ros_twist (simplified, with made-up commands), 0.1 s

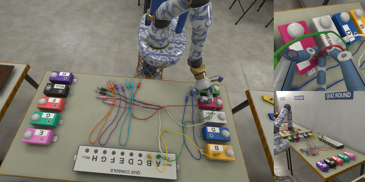R 454 308 89, 57 50 -65, 66 -76 -1, 7, tips 0 -8 145, 6 7 147, -11 13 145. Base. Camera 858 -105 844, -49 -1 -87, -7 100 3

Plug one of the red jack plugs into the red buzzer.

twist: {linear: {x: 0.021, y: 0.004, z: 0.021}, angular: {x: 0.00, y: 0.00, z: 0.00}}
gripper: {position: 0.000}
thumb: {thumb_x: 0.000, thumb_y: -0.060, thumb_z: 0.025}
index: {index_x: 0.067, index_y: 0.038, index_z: 0.044}
middle: {middle_x: -0.047, middle_y: 0.041, middle_z: 0.037}
cmd_vel: {linear: {x: 0.000, y: 0.000}, angular: {z: 0.00}}
